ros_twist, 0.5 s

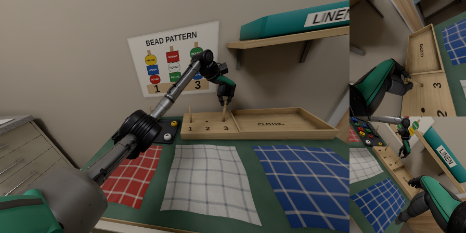R 515 -189 265, 9 0 -100, 74 67 7, 96, tips 15 -12 123, 21 106 124, 4 106 125, -13 107 122, -28 104 102. L 722 130 138, 0 1 -100, -74 67 1, 1, tips 15 -36 124, 16 -58 125, 7 -45 63, -10 -43 56, -22 -41 51. Base. Head 32 17. Camera 200 49 381, 71 50 -50, 51 -85 -14

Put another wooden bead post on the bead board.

right_twist: {linear: {x: 0.000, y: 0.000, z: 0.000}, angular: {x: 0.00, y: 0.00, z: 0.00}}
right_gripper: {position: 0.096}
right_thumb: {thumb_x: 0.000, thumb_y: 0.000, thumb_z: 0.000}
right_index: {index_x: 0.000, index_y: 0.000, index_z: 0.000}
right_middle: {middle_x: 0.000, middle_y: 0.000, middle_z: 0.000}
right_ring: {ring_x: 0.000, ring_y: 0.000, ring_z: 0.000}
right_little: {little_x: 0.000, little_y: 0.000, little_z: 0.000}
left_twist: {linear: {x: 0.001, y: 0.000, z: -0.027}, angular: {x: 0.00, y: 0.00, z: 0.00}}
left_gripper: {position: 0.000}
left_thumb: {thumb_x: 0.000, thumb_y: 0.000, thumb_z: 0.000}
left_index: {index_x: 0.000, index_y: 0.000, index_z: 0.000}
left_middle: {middle_x: 0.000, middle_y: 0.000, middle_z: 0.000}
left_ring: {ring_x: 0.000, ring_y: 0.000, ring_z: 0.000}
left_little: {little_x: 0.000, little_y: 0.000, little_z: 0.000}
cmd_vel: {linear: {x: 0.000, y: 0.000}, angular: {z: 0.000}}
head: {pan: 0.00, tilt: 0.00}
